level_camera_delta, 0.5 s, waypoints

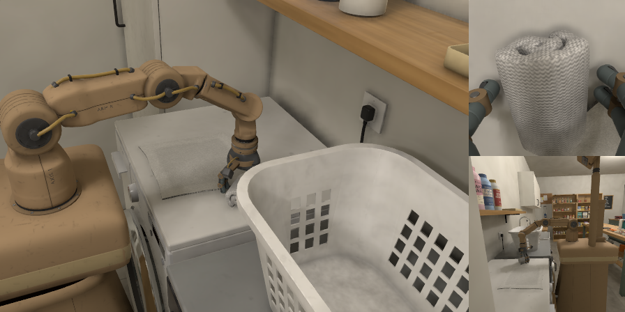R 39 653 860, 0 100 0, -90 0 43, 77, tips 0 -46 122, 10 45 123, -10 45 123. Camera 679, 2 54 84, 100 -3 0

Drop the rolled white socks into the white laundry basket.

R500500500500500500484t500509500i500489500m500489500
